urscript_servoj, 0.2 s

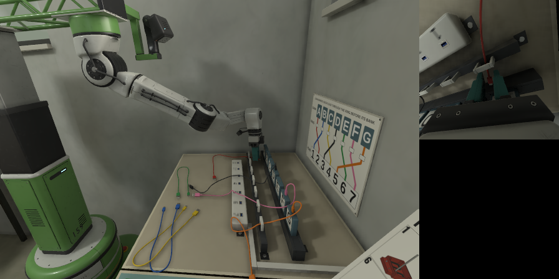R joints -3 57 -81 60 50 -88 81, 888 257 42, 5 -16 -99, 31 94 -14, 22. Torso joints 505. Base. Camera 751 -680 514, -10 93 -36, 99 9 -6
servoj([-0.0475, 0.9937, -1.4083, 1.0396, 0.8756, -1.5312, 1.4126])
rq_move(195)
set_torso([0.505])
set_base([0.000, 0.000, 0.0000])

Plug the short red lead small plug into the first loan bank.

servoj([-0.0491, 0.9915, -1.4084, 1.0324, 0.8735, -1.5248, 1.4091])
set_base([0.000, 0.000, -0.0002])
